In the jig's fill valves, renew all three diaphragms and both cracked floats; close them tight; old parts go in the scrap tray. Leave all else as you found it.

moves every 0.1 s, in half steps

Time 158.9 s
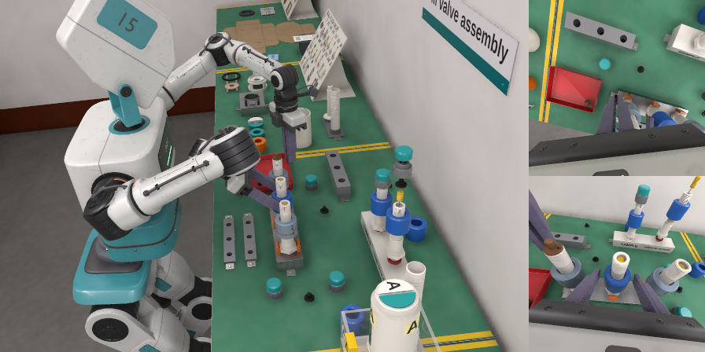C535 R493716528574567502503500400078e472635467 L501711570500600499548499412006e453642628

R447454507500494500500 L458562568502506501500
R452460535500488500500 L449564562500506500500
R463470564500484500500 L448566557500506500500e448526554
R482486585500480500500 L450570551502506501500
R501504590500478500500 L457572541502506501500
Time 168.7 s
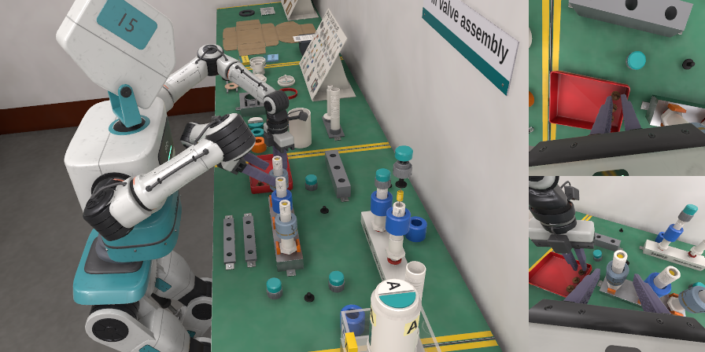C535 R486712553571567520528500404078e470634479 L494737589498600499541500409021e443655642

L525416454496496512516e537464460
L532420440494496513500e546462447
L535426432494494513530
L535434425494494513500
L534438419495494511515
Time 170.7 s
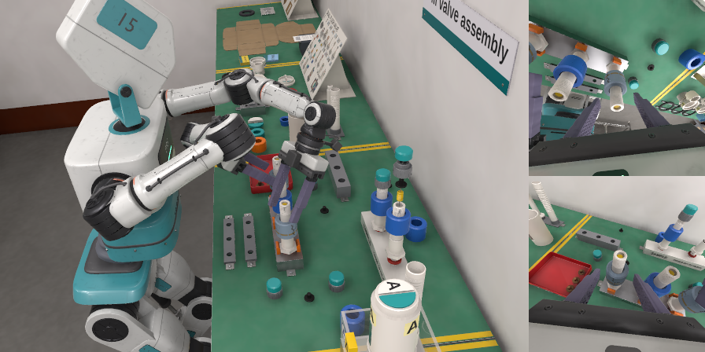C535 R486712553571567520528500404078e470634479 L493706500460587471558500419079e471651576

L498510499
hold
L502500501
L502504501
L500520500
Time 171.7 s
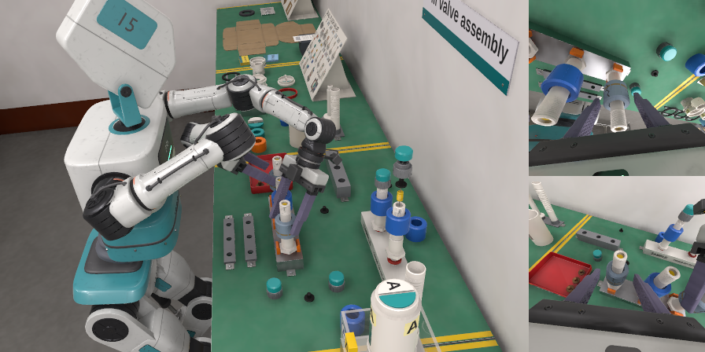C535 R487711553571567520528500404078e470634479 L493716500460587471559500419079e472656578

hold
L500500500500500500473
hold
hold
hold
hold
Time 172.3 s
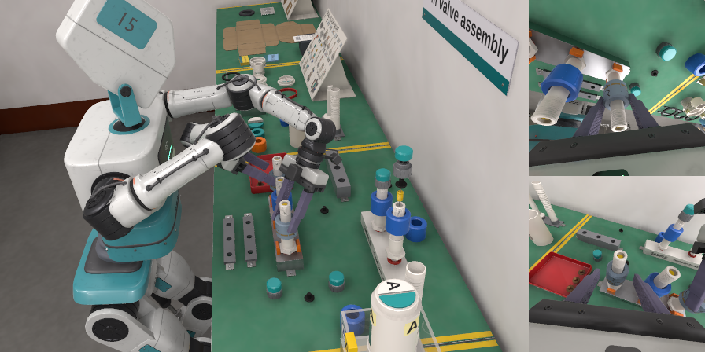C535 R486712553571567520528500404078e470634479 L493716500460587471559500419056e472655577

hold
L500496500500500500493
L500480500
L500460500500500500504
L500438500
L500422500
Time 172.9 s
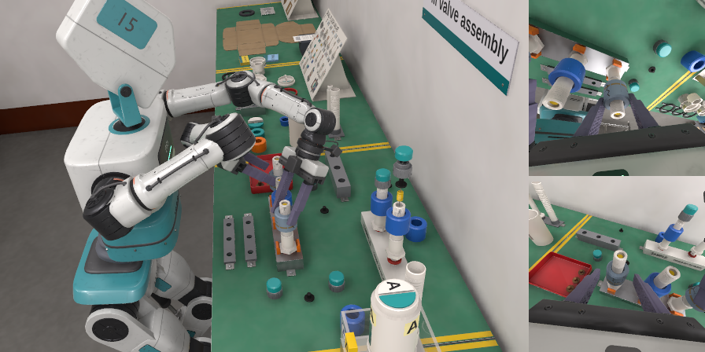C535 R486712553571567520528500404078e470634479 L493708500460587470559500419056e471652577

L499416502
L496416502e490458483
L498428510e487460494
L496442527
L491460559
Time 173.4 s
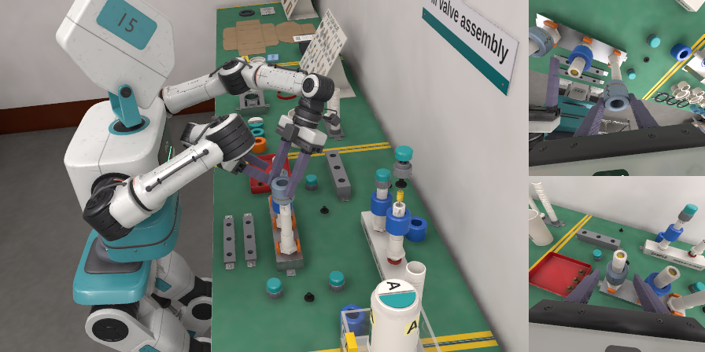C535 R486712553571567520527500404078e470634479 L493687503460587471559500419056e468641576

L486476587
L485486602
L484492603e482492597
L483498602e476492591
L483502602
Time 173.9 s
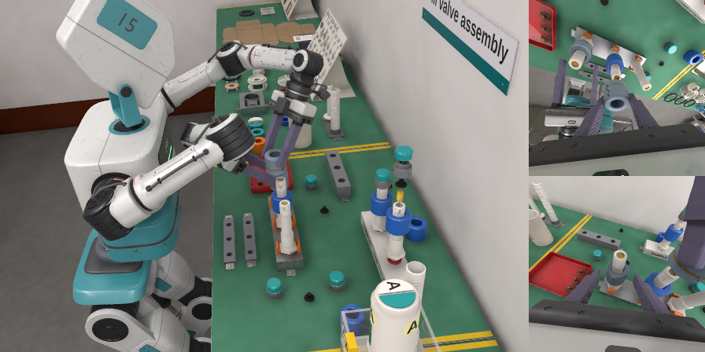C535 R486711553571567520528500404078e470634479 L489683530460587470559499419056e465639604

L484506603
R500496500500502500500 L484510603
R501468496501506503500 L483514602
R504438488498508506500 L484516601e459512569
R513422468496510509500 L485518599e456512564
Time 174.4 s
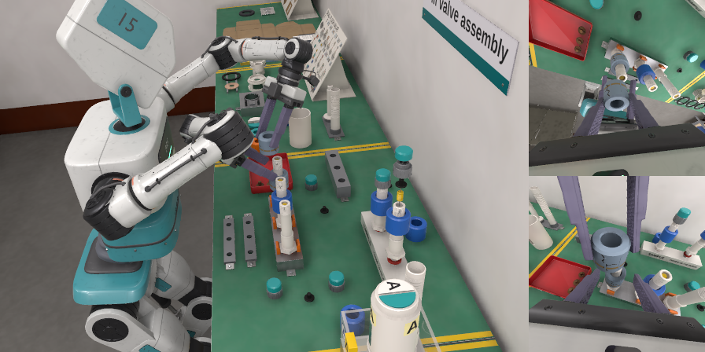C535 R487707552571568519525500403078e469631476 L485686556460587470559499419056e455643626

R521420449496512512500 L485522599e456518560
R539426427499516509500 L477534603e458524554
R538450414499516512500 L482536597e461524546
R540472404499516512500 L485538595e456526545
R541486402498514510500 L487544593e457526541
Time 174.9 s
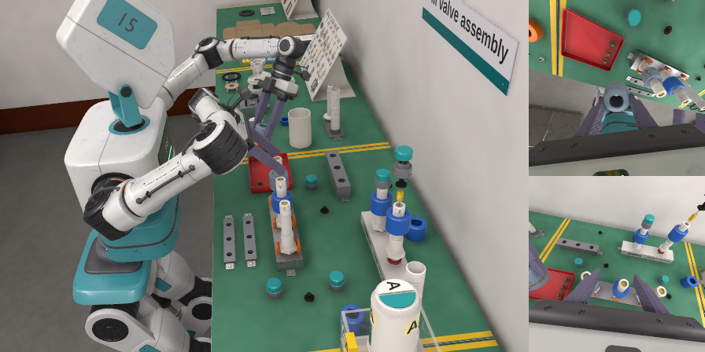C535 R495688531564577508512501401078e467626453 L480695586460586470559499419055e442650642

R542500400496514512500 L487552589
R542510400498514513500 L486558583
R542518400499514512500 L489568575
R541522402499514512500 L490578566
R540526404499514512500 L492586553
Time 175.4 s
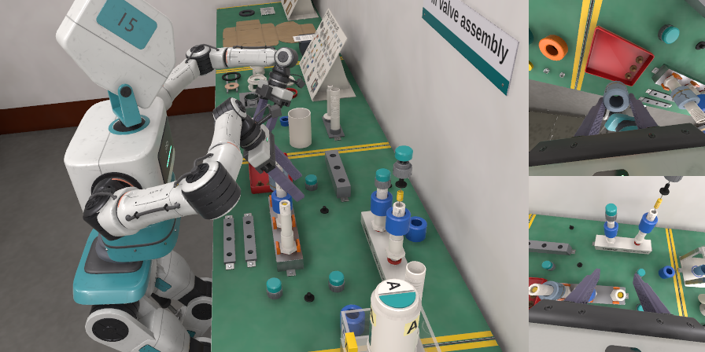C535 R506691503554584500499501400078e463633429 L476713608459586470559500419055e432658650

R539530405499514512500 L494590540
R541536406499514512500 L496582524e495516504
R541538406500514510500e475530448 L499564512e499510502
R538542407500514510500e474528453 L501534503
R537544411500512510500e479530461 L500512500
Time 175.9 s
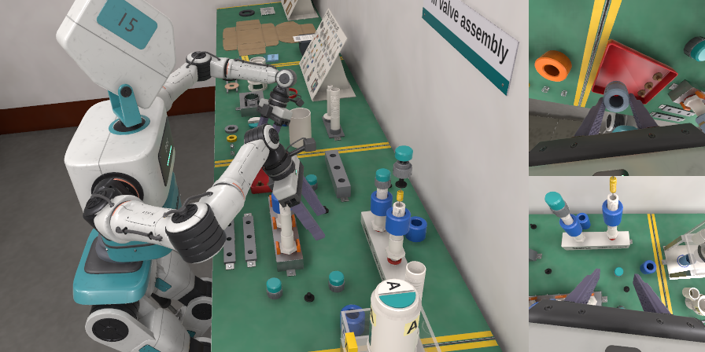C535 R517702477544590494487501401078e457643412 L475732614459586470559500419055e430663651

R536550413501512513500e483532469
R536552413502514511500e483532471
R534556416502514511500e487532476 L500498500
R533560421502514511500e493528485
R532568425502514511500e497526491
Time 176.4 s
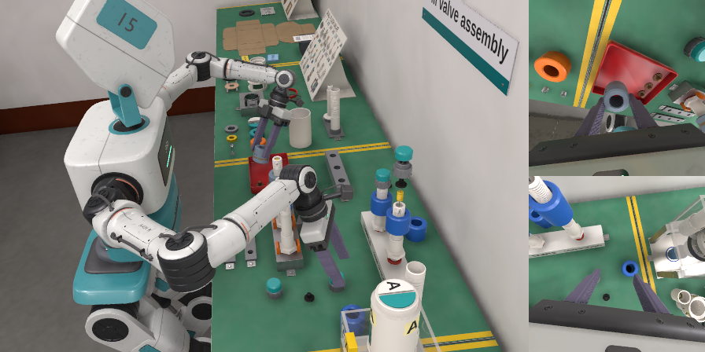C535 R527717453532594492474500403078e453652405 L476732614460587471559500419055e430663651

R528572432503512509500
R520570450502510508500
R511562471501510506500
R505534489501506503500
hold
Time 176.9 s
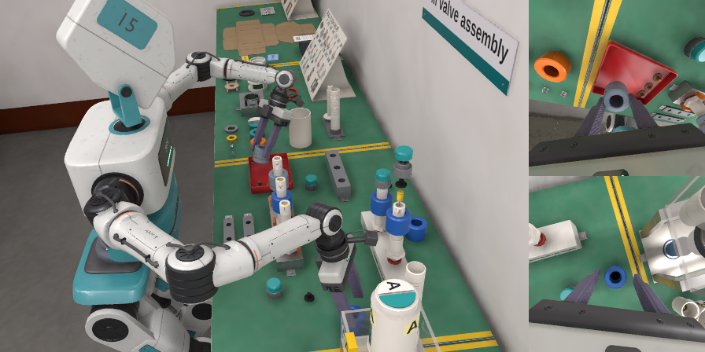C535 R532734441524597491465500406078e454658405 L476732614460587471559500419055e430663651

hold
R500500500
R500504500 L500504500
R499516502 L500524500
R499530502 L500546500
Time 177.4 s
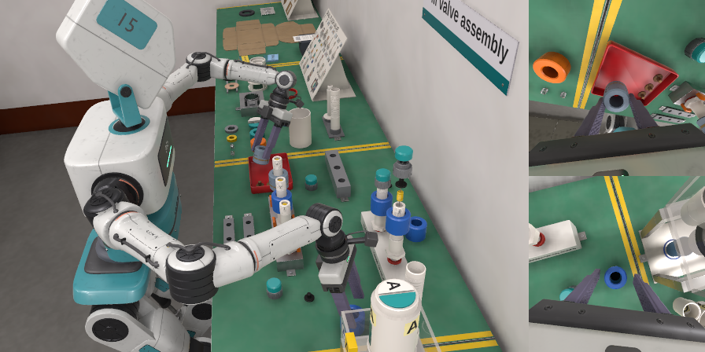C535 R532735442524597491465500406078e454659405 L476734614460587471559500419055e431664651

R499540502 L500544500
R502540501 L500530500500500500514
R500534500 L500514500
R501524503 L502514501
R501514503
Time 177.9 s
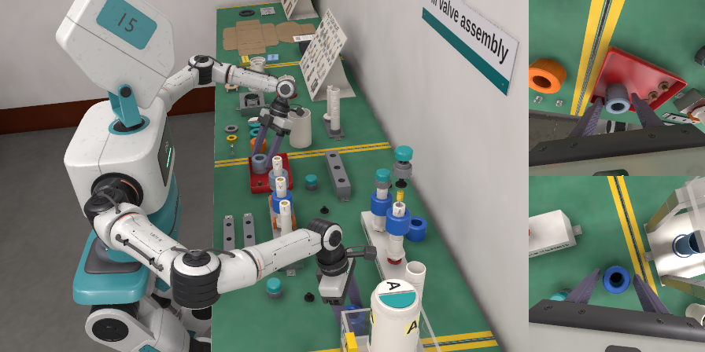C535 R531745442524597491465500406078e455662406 L476741614459586471559500419069e432667651

hold
hold
R500498500500500500473
hold
hold
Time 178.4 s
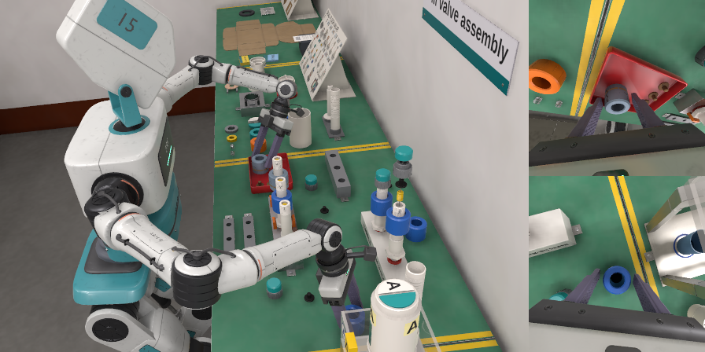C535 R531745442524597491465500406074e455663406 L476741614459586470559500419069e432667651

hold
hold
hold
R501500498500500500495
hold
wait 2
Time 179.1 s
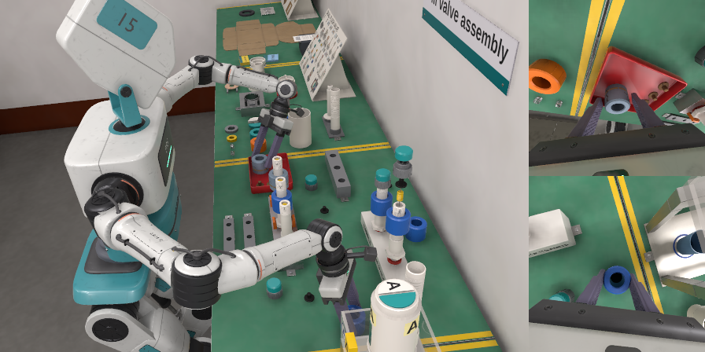C535 R532745442524597491465500406055e455663406 L476741614459586470559500419069e432666651

L500496500
L500470500
R499498502 L499442497501500498500
R499480502 L504426483503502495500
R498456503 L510420468506506492503
